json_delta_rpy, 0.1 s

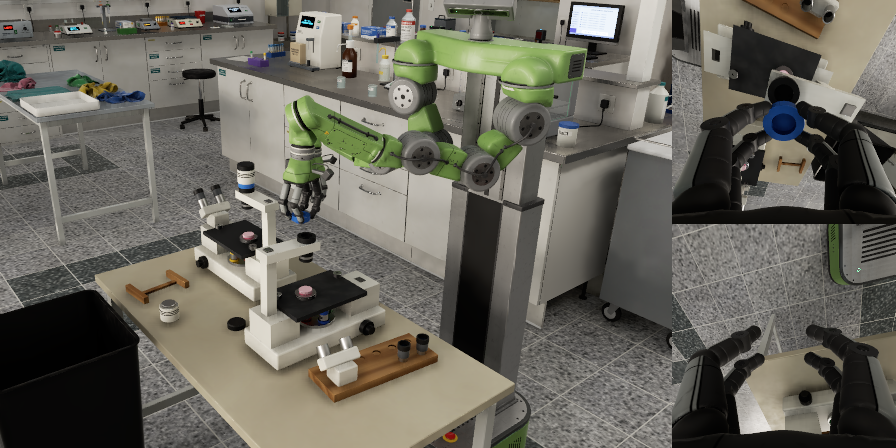R 178 -571 161, 0 0 -100, 20 98 0, 50, tips 19 -33 147, 18 33 146, -18 33 146, -18 -33 146. L 605 -49 361, 4 -1 -100, 97 26 3, 25, tips 19 20 146, 18 -21 146, -18 -21 146, -18 20 146. Base. Camera 1476 1178 976, -58 -72 -39, -78 62 2

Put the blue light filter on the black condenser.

{"right": {"grip": 0.40}, "left": {"position": {"x": -0.6, "y": 1.9, "z": -2.0}, "grip": 0.08}}
